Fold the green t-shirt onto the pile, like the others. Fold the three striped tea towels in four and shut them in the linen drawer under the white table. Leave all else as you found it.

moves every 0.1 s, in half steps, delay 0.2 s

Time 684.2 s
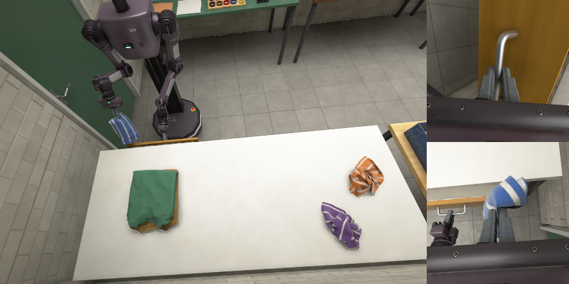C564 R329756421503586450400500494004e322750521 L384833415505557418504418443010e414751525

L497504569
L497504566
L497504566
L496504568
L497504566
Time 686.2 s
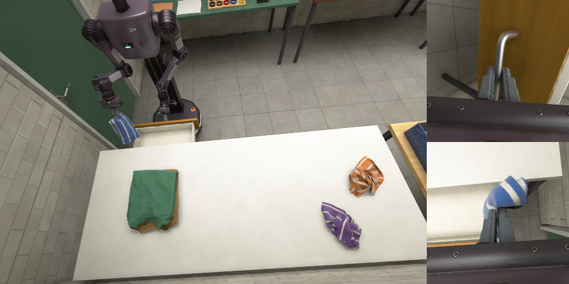C564 R329756421503586450400500494004e322750521 L382833456505557418504418443010e422748554

L500504517
L500504520
L501504518
L500504517
L500504517
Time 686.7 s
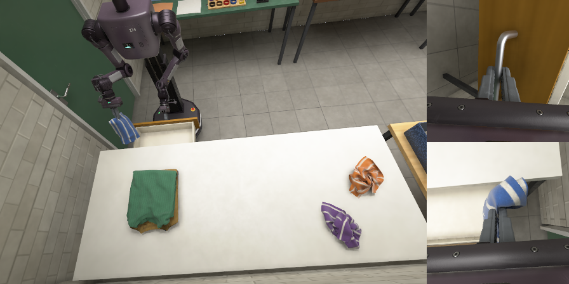C564 R329756422503586450400500494004e322750521 L382833459505557418504418443010e423748554

L500504517
L500504517
L501504518
L501504518
L500504517
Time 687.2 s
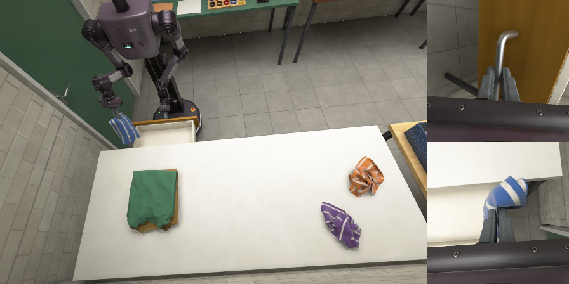C564 R329756422503586450400500494004e322750521 L382833462505557418504418443010e423747556

L500504517
L501504518
L500504520
L501504518
L500504517
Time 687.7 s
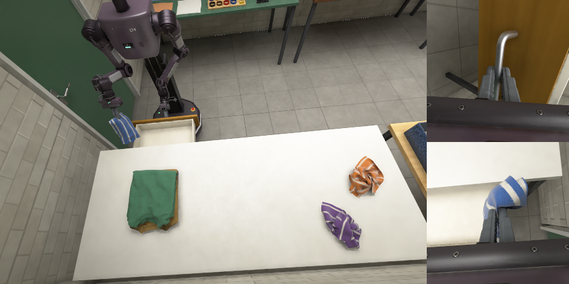C564 R329756421503586450400500494004e322750521 L381833465505557418504418443010e423747558

L500504517
L500504517
L501504518
L501504518
L501504518
